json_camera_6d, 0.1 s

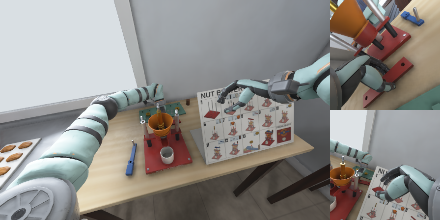R 182 -16 335, -41 62 67, -6 -75 65, 26, tips 13 20 105, 20 59 105, 6 59 105. L -10 88 642, 9 78 62, -35 -56 75, 30, tips 12 -15 105, 21 -57 106, 5 -58 105. Base. Head 28 29. Camera 1323, -9 -77 -63
{"right": {"position": [0.182, -0.016, 0.335], "rotation": [-0.911, -0.228, -0.343, -0.057, -0.754, 0.655], "gripper": 0.026, "thumb": [0.013, 0.020, 0.105], "index": [0.020, 0.059, 0.105], "middle": [0.006, 0.059, 0.105]}, "left": {"position": [-0.010, 0.088, 0.642], "rotation": [-0.934, 0.281, -0.220, -0.346, -0.564, 0.749], "gripper": 0.030, "thumb": [0.012, -0.015, 0.105], "index": [0.021, -0.057, 0.106], "middle": [0.005, -0.058, 0.105]}, "base": [0.000, 0.000, 0.000], "head": [0.489, 0.511]}

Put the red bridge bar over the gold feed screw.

{"right": {"position": [0.182, -0.016, 0.335], "rotation": [-0.911, -0.229, -0.342, -0.057, -0.753, 0.655], "gripper": 0.026, "thumb": [0.013, 0.020, 0.105], "index": [0.020, 0.059, 0.105], "middle": [0.006, 0.058, 0.105]}, "left": {"position": [-0.010, 0.089, 0.643], "rotation": [-0.934, 0.281, -0.219, -0.345, -0.564, 0.750], "gripper": 0.012, "thumb": [0.014, -0.036, 0.100], "index": [0.019, -0.046, 0.103], "middle": [0.005, -0.048, 0.102]}, "base": [0.000, 0.000, 0.000], "head": [0.488, 0.512]}
